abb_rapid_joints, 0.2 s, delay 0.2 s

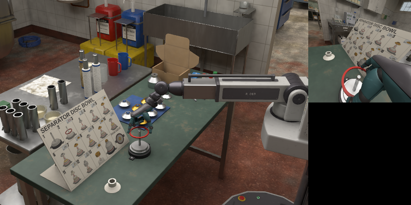R joints -20 88 131 30 -55 -9, 678 346 123, -19 37 -91, 89 46 0, 54, tips 15 -3 122, 15 100 120, 7 33 70, -8 29 64, -17 31 56. Torso joints 678. Base. Camera 96 1568 1077, 33 -80 -51, -92 -39 1
MoveAbsJ [-19.9,88.3,131.1,29.8,-54.8,-9.1], vmax, fine, tool0;
g_MoveTo 54.5;
Set_thumb [14.9,-3.3,122.2];
Set_index [15.4,99.8,119.7];
Set_middle [6.6,32.5,69.6];
Set_ring [-8.2,29.0,64.0];
Set_little [-17.1,31.2,56.3];
Set_torso [677.8];
Set_base [0.0,0.0,0.0];

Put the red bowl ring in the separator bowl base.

MoveAbsJ [-19.8,87.2,131.8,30.3,-53.9,-9.8], vmax, fine, tool0;
g_MoveTo 39.3;
Set_thumb [15.1,8.9,123.1];
Set_index [15.6,87.3,122.4];
Set_middle [6.6,32.2,70.2];
Set_ring [-8.6,29.3,62.9];
Set_little [-16.4,31.3,56.9];
